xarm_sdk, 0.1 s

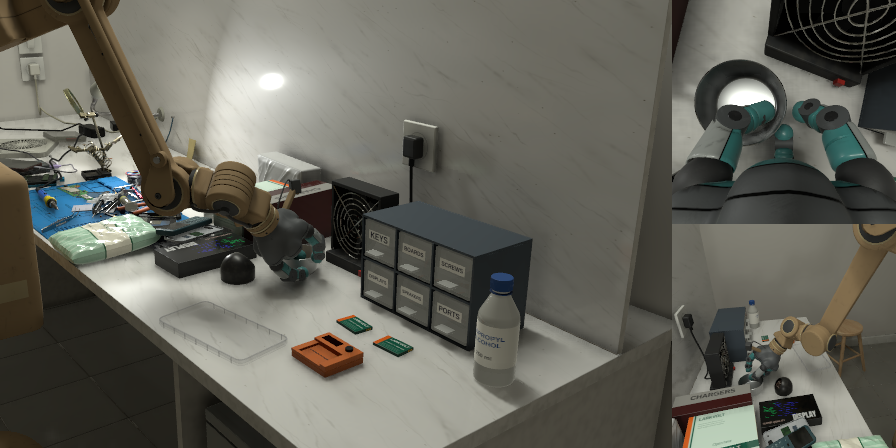R 553 -434 785, 69 3 -72, -11 -98 -14, 23, tips 0 -22 120, 19 11 120, -19 11 120. Camera -198 -1460 1279, 59 74 -32, 78 -62 1
arm.set_servo_cartesian([552.7, -434.4, 785.5, -169.0, -42.6, -13.8])
arm.set_gripper_position(147)
arm.move_thumb(0.0, -22.3, 119.8)
arm.move_index(18.7, 10.8, 119.5)
arm.move_middle(-18.8, 10.8, 119.5)

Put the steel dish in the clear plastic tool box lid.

arm.set_servo_cartesian([552.4, -434.3, 785.3, -169.1, -42.6, -13.8])
arm.set_gripper_position(86)
arm.move_thumb(0.0, -17.3, 119.8)
arm.move_index(13.7, 7.8, 122.5)
arm.move_middle(-13.8, 7.8, 122.5)
